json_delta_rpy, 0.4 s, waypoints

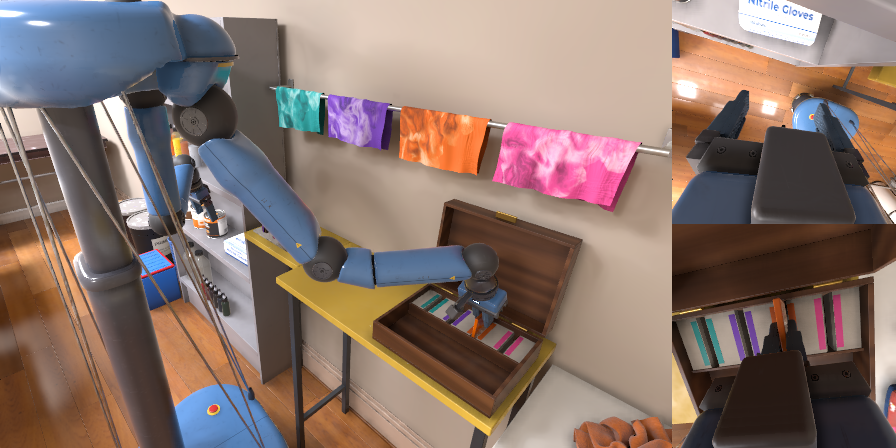R 568 -569 73, 42 4 -91, 9 -100 0, 12. L 281 479 53, 25 5 -97, 18 -98 0, 94. Base. Camera -179 -928 693, 56 70 -44, 79 -62 1

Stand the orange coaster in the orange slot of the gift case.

{"right": {"position": {"x": -0.3, "y": 0.1, "z": 0.0}, "rotation": {"roll": -0.4, "pitch": 0.3, "yaw": 0.1}, "grip": 0.32}, "left": {"position": {"x": -0.1, "y": 0.2, "z": -0.1}, "rotation": {"roll": 0.1, "pitch": -0.5, "yaw": -0.4}}, "base": {"forward": -0.4, "left": -0.7, "turn_left": 0.0}}
